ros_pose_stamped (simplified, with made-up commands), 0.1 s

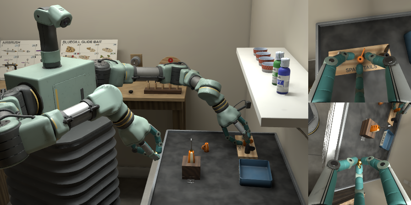R 481 -56 149, 31 48 -82, 90 12 41, 8, tips 0 -13 146, 10 6 146, -11 4 146. L 615 382 35, 56 17 -81, 63 -72 29, 28, tips 0 23 147, 19 -11 147, -19 -11 147. Base. Camera 995 -869 667, -50 79 -35, 85 52 -3
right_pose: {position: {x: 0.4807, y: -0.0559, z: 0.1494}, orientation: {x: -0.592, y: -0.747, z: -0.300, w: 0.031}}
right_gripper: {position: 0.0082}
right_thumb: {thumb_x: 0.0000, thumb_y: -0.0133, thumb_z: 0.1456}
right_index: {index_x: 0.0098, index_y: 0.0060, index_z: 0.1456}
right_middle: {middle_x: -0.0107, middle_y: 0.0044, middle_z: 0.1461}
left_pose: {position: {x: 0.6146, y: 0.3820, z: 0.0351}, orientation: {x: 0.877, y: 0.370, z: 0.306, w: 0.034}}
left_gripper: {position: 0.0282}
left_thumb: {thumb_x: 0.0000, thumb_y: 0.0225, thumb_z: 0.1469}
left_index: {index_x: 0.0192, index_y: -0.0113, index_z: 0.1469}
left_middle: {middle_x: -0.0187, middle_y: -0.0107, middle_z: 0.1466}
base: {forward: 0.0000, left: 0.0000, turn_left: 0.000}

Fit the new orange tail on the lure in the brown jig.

right_pose: {position: {x: 0.4807, y: -0.0563, z: 0.1494}, orientation: {x: -0.592, y: -0.747, z: -0.301, w: 0.031}}
right_gripper: {position: 0.0000}
right_thumb: {thumb_x: 0.0010, thumb_y: -0.0031, thumb_z: 0.1405}
right_index: {index_x: 0.0019, index_y: -0.0005, index_z: 0.1404}
right_middle: {middle_x: -0.0029, middle_y: -0.0032, middle_z: 0.1410}
left_pose: {position: {x: 0.6144, y: 0.3816, z: 0.0340}, orientation: {x: 0.877, y: 0.369, z: 0.306, w: 0.034}}
left_gripper: {position: 0.0287}
left_index: {index_x: 0.0190, index_y: -0.0113, index_z: 0.1470}
left_middle: {middle_x: -0.0191, middle_y: -0.0108, middle_z: 0.1467}
base: {forward: 0.0002, left: -0.0001, turn_left: 0.000}
